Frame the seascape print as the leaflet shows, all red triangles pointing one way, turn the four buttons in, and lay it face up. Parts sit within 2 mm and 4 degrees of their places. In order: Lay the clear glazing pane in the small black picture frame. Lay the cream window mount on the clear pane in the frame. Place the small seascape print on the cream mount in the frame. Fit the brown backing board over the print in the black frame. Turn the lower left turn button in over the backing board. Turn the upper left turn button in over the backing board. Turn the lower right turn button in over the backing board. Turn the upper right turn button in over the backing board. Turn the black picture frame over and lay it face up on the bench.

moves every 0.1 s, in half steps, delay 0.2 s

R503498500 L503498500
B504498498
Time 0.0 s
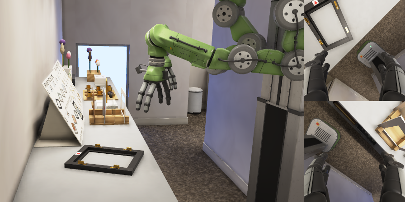C513 R516578667498600500417498556126t518426647i518574647m482574647r482426647e578545629 L506578562498600502558500581126t518574647i518426647m482426647r482574647e581530540

B515494492
B526489486
L490504499 B530487483
B524490487
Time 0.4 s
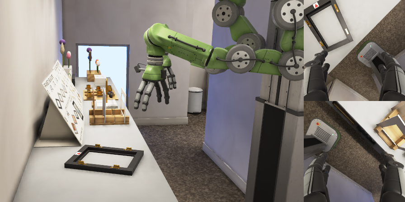C513 R515577669497600500418498558126t518426647i518574647m482574647r482426647e575544630 L503577564497600502559500580126t518574647i518426647m482426647r482574647e577530541

B512495494
hold
hold
R521490494
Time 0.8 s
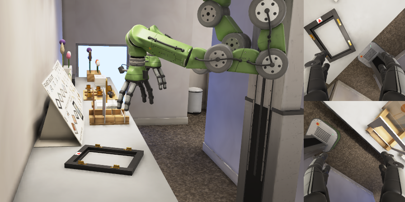C513 R503580674499600499420500560126t518426647i518574647m482574647r482426647e566544633 L489579569499600502562499579126t518574647i518426647m482426647r482574647e565530543

hold
L489506501
hold
hold
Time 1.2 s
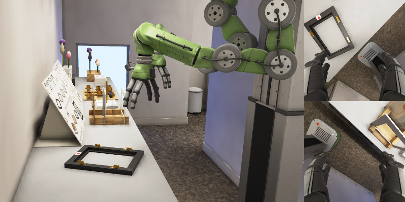C513 R509578673497600500420498560126t518426647i518574647m482574647r482426647e567544632 L494577568497600502562500579126t518574647i518426647m482426647r482574647e566530543

hold
hold
R497484521509494502500t500503500i500498500m500498500r500502500 L489498485494494510500t500497500i500503500m500503500r500497500
R478476550518486500500t500508500i500492500m500492500r500508500 L464508471486488519500t500492500i500509500m500509500r500491500
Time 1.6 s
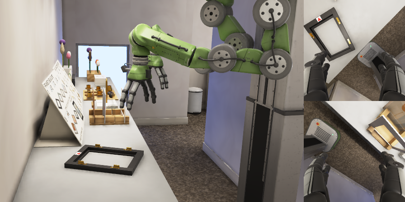C513 R506579673498600500420499560126t518426647i518574647m482574647r482426647e567544633 L492578568498600502562500579126t518574647i518426647m482426647r482574647e566530543

R461470581530474497500t500512500i500488500m500488500r500512500 L443530456475480529500t500488500i500512500m500512500r500488500
R451462601539460495500t500510500i500489500m500489500r500511500 L435552441466474539500t500490500i500511500m500511500r500489500
R447456613548448491500t500508500i500490500m500490500r500511500 L439570433462470552500t500492500i500511500m500511500r500489500
R445454614553442488500t500505500i500489500m500489500r500511500 L450578430463472561500t500494500i500511500m500511500r500489500
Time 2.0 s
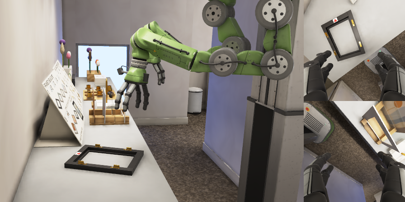C513 R501573687498599515412491547111t518437647i518563647m482563647r482437647e561544637 L483583560483598487551520584111t518563647i518437647m482437647r482563647e565533544

R438452610557434483500t500505500i500489500m500489500r500511500 L463572439469480569500t500495500i500511500m500511500r500489500
R430450604562430477500t500506500i500489500m500489500r500511500 L474556454477490572500t500494500i500511500m500511500r500489500
R421446596568428474500t500507500i500489500m500489500r500511500 L484536476485504575500t500493500i500511500m500511500r500489500
R414440587570430471500t500508500i500489500m500489500r500511500e479504503 L489514498494516574500t500492500i500511500m500511500r500489500
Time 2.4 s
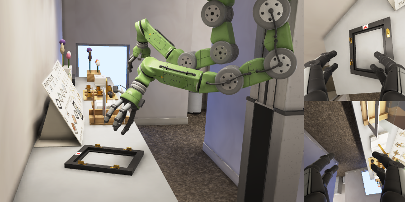C513 R487564713494587550400493499090t518445647i518550647m482550647r482450647e549545644 L471597546449575459518556581089t518555647i518450647m482450647r482550647e573549543

R404432570574432469500t500508500i500489500m500489500r500511500e482506500 L496490520503528569500t500491500i500512500m500512500r500488500e546534481
R397424554579434468500t500509500i500488500m500488500r500512500 L501470541507538565500t500491500i500512500m500512500r500488500
R394418533581436468500t500509500i500488500m500488500r500512500 L511452560510548559500t500491500i500512500m500512500r500488500
R394416511584438467500t500509500i500487500m500487500r500513500 L519440575512554550500t500490500i500513500m500513500r500487500
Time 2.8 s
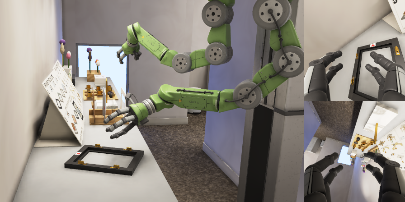C513 R467550731477555580415529456067t518454647i518537647m482537647r482463647e543546646 L467597548414538466497562579065t518545647i518464647m482464647r482536647e588560537

R396414486586442469500t500512499i500487499m500487499r500513499 L526428586510558543500t500488500i500506500m500506500r500494500
R397416466586446469500t500512499i500492499m500492499r500506499 L530422593505562536500t500488500i500506500m500506500r500494500
R401420446587450470500t500512500i500494500m500494500r500506500 L535416597499566528500t500488500
R409426428586454474500t500512500i500496500m500496500r500504500 L536414593492564522500t500494498i500512497m500512497r500488497
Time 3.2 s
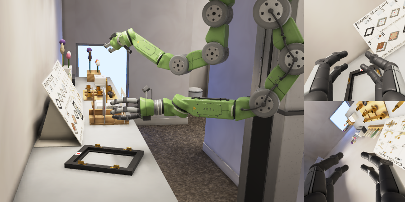C513 R442531733449513585449575458038t518468647i518522647m482522647r482478647e539549646 L470583566400507505508556582039t518531647i518476647m482476647r482524647e601565531

R424442420578460478500t500501500i500496499m500496499r500504499 L530424572483556514500t500498500i500501500m500501500r500499500
R438454419571466480500t500509497i500483494m500483494r500517494 L523434552475548510500t500498500
R444462412572466481500t500504500i500499500m500499500r500501500 L518442531468540504500i500496501m500496501r500504501
R445470396578464481500t500507498i500494498m500494498r500506498 L506450500456530496500
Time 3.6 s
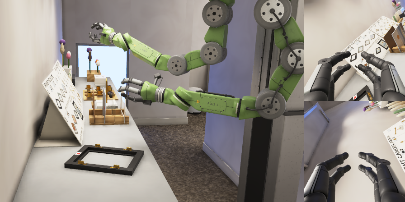C513 R423515718425480563474597499023t518478646i518516646m482516646r482483646e537549646 L477567584412497547534565568025t518523646i518482646m482482646r482518646e605566530

R447480379585462479500t500497502i500508503m500508503r500493503 L496462462447518488500
R453498369591462478500t500499501 L495478429448504478500
R461516365594460478500i500506502 L502494422458494472500
R470536367594460478500 L513512440476492473500
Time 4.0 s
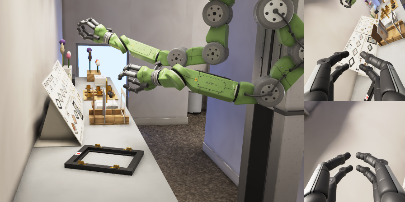C513 R410510694409467525482585550015t518482646i518513645m482513645r482487645e536541645 L477558582422520560548580536026t518521647i518479647m482479647r482521647e602556532

R480554374594458478500 L517518465487494481500
R495576384595456477500 L512510486495496490500
R509590399595456477500
R520606419596456475500
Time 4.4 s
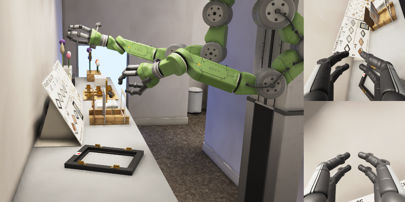C513 R403519665404481478472538588018t518483646i518517647m482517647r482484647e534537646 L479561571425542551560576525026t518521647i518479647m482479647r482521647e602549532

R530614441595454474500
R543618466590454473500
R555618489586454469500
R565610514581454468500
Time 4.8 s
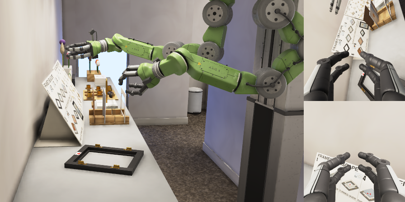C513 R408544649417524450446483582019t518483646i518517647m482517647r482483647e531535648 L479561571425543550560576526026t518521647i518479647m482479647r482521647e602549532

R572600536578454465500
R579590556575456462500
R585574569572456460500
R591558582568456456500
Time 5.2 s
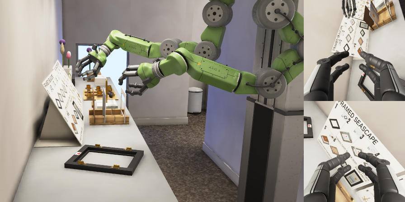C513 R422568654445570455417461541019t518483646i518517647m482517647r482483647e527531649 L479561571425543550560576526026t518521647i518479647m482479647r482521647e602549532

R591540585561460455500
R585522579550464458500
R570508566540470463500
R548500545527478473500
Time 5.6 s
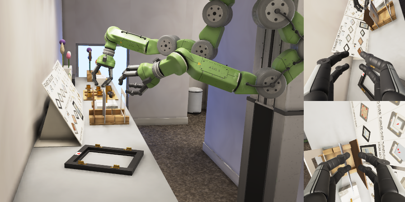C513 R442581673480597484402480497019t518483646i518517647m482517647r482483647e524527651 L479561571425543550560576526026t518521647i518479647m482479647r482521647e602549532

R531498525516486482500
R518500510508492491500
R509498502504498495500
hold
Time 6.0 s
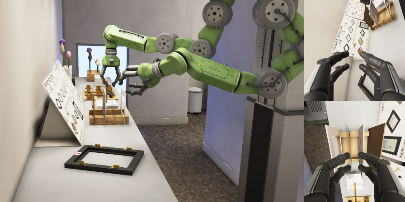C513 R451581682499600499402499481019t518483646i518517647m482517647r482483647e522525651 L479561571425543550560576526026t518521647i518479647m482479647r482521647e602549532

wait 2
R503498500
hold
R504496498 L504498498
hold
L504498498
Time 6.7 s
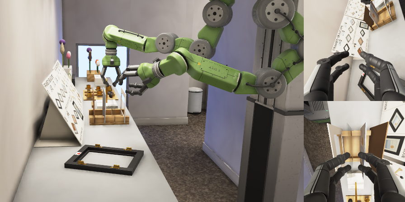C513 R452581683500600500402500481019t518483646i518517647m482517647r482483647e522525651 L479561571425543550560576526026t518521647i518479647m482479647r482521647e602549532

hold
hold
R515506508
R524518513
R519532509
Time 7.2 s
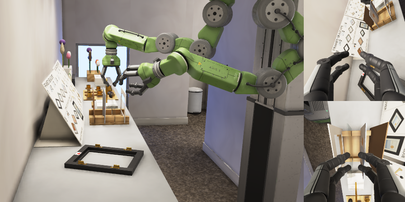C513 R452581683500600500402500481019t518483646i518517647m482517647r482483647e522525651 L480561571425543550560576526026t518521647i518479647m482479647r482521647e603549532

R509542502
R504542498
R503536497
R501520498
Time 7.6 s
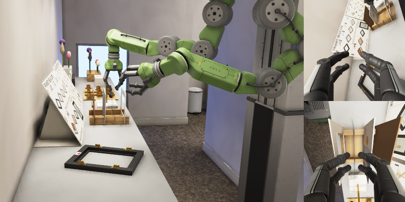C513 R455588685500600500402500480019t518483646i518517647m482517647r482483647e524529651 L480561571425543550560576526026t518521647i518479647m482479647r482521647e603549532

R503506500
hold
Rt500502500i500497500m500497500r500503500
Rt500505500i500495500m500495500r500505500
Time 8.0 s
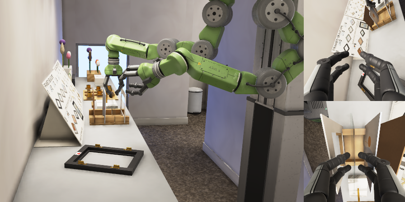C513 R455593685500600500402500480019t518483646i518517647m482517647r482483647e524531651 L480561571425543550560576526026t518521647i518479647m482479647r482521647e602549532

Ri500495500m500495500r500505500
Rt500505500i500495500m500494500r500506500
Rt500505500i500495500m500494500r500506500
Rt500505500i500495500m500494500r500506500
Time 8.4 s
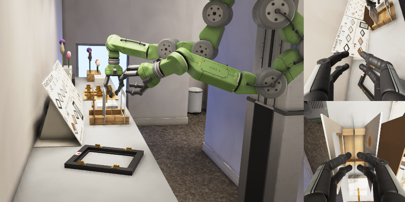C513 R455593685500600500402500481011t518487646i518513647m482513647r482487647e525531651 L480561571425543550560576526026t518521647i518479647m482479647r482521647e602549532

Rt500505500i500495500m500494500r500505500
Rt500505500i500495500m500499499r500501499
R503498497t500508496i500487494m500486493r500515493
Rt500517490i500474484m500473483r500528483
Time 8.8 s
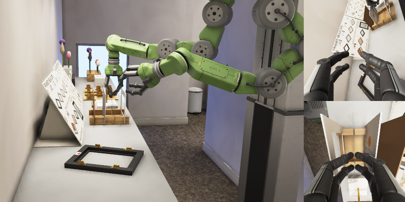C513 R455593685500600500402500481001t518492647i518509647m482508648r482492648e525531651 L480561571425543550560576526026t518521647i518479647m482479647r482521647e602549532

Rt500524484i500465475m500464475r500536475
Rt500523485m500465476r500535476
Rt500522486i500467477
Rr500534477
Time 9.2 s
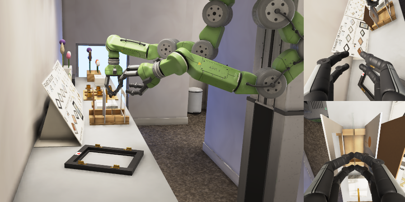C513 R455593685500600500402500481000t518494646i518507646m482507646r482494646e525531651 L480561571425543550560576526026t518521647i518479647m482479647r482521647e602549532

hold
hold
hold
R501496498
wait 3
R503484497
R503472497
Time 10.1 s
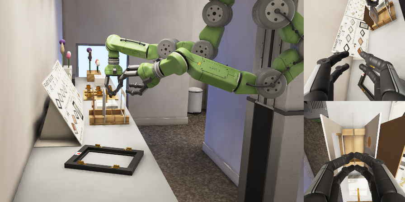C513 R455593685500600500402500481000t518494646i518506646m482507646r482494646e525531651 L480561571425543550560576526026t518521647i518479647m482479647r482521647e603549532

R504466498
R503466500
R503466497
R505466491
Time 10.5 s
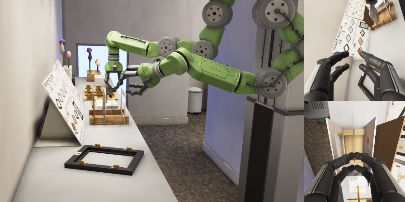C513 R455588684500600500402500481000t518494646i518506646m482507646r482494646e525529651 L480561571425543550560576526026t518521647i518479647m482479647r482521647e603549532

R515466468497502500500
R524464439496504502500
R536462410490504502500
R543462387482504505500e552510458 Le497498500
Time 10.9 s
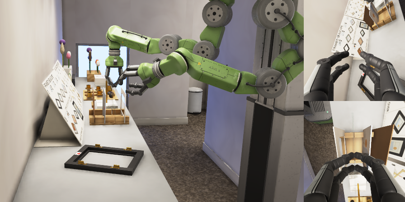C513 R456581680499600499402499482000t518494646i518506646m482507646r482494646e526526650 L480561571425543550560576525026t518521647i518479647m482479647r482521647e603549532

R541468374470504511500
R538474371458500514500
R531480370449494519500
R524490369442490524500
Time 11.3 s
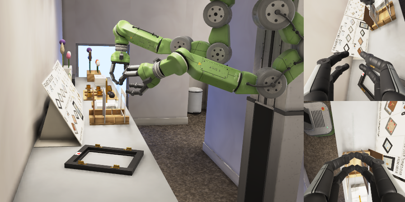C513 R464574655492598483402490485000t518494646i518506646m482507646r482494646e538528641 L480561571425543550560576526026t518521647i518479647m482479647r482521647e603548532

R515500370439486527500
R508508369437486530500
R505514379441486528500
R503518396446486525500
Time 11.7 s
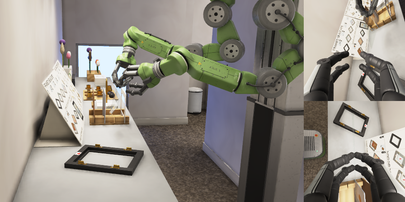C513 R468572626479581445407466486000t518494646i518506646m482507646r482494646e551535636 L480561571425543550560576526026t518521647i518479647m482479647r482521647e602548532

R502516425459492520500i500466476m500466477
R504514453474496514500
R504506474486498507500
R503502487493500502500
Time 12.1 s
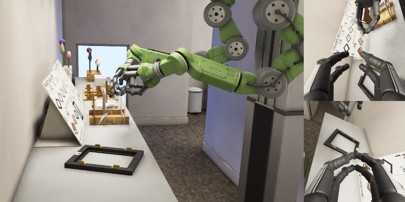C513 R468575606473554420415448494000t518494646i518506646m482507646r482494646e558543633 L480561571425543550560576526026t518521647i518479647m482479647r482521647e602548532

R502500494496500502500
hold
hold
hold
